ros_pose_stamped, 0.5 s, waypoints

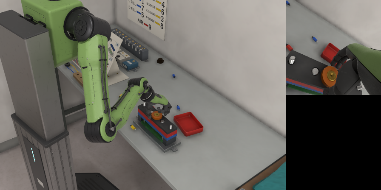R 316 -280 118, -1 -1 -100, 93 -37 -1, 59, tips 15 10 124, 24 83 125, 6 85 125, -10 40 65. Base. Camera -576 -999 1085, 59 54 -60, 68 -73 2
pose: {position: {x: 0.3157, y: -0.2802, z: 0.1180}, orientation: {x: -0.827, y: -0.562, z: 0.007, w: 0.001}}
gripper: {position: 0.0590}
thumb: {thumb_x: 0.0146, thumb_y: 0.0100, thumb_z: 0.1243}
index: {index_x: 0.0239, index_y: 0.0831, index_z: 0.1253}
middle: {middle_x: 0.0059, middle_y: 0.0848, middle_z: 0.1252}
ring: {ring_x: -0.0098, ring_y: 0.0399, ring_z: 0.0647}
base: {forward: 0.0000, left: 0.0000, turn_left: 0.000}

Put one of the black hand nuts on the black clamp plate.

pose: {position: {x: 0.3196, y: -0.2469, z: 0.1528}, orientation: {x: -0.818, y: -0.571, z: -0.077, w: 0.004}}
gripper: {position: 0.0400}
thumb: {thumb_x: 0.0152, thumb_y: 0.0202, thumb_z: 0.1239}
index: {index_x: 0.0234, index_y: 0.0764, index_z: 0.1248}
middle: {middle_x: 0.0059, middle_y: 0.0773, middle_z: 0.1248}
ring: {ring_x: -0.0099, ring_y: 0.0400, ring_z: 0.0660}
base: {forward: 0.0001, left: 0.0000, turn_left: -0.001}
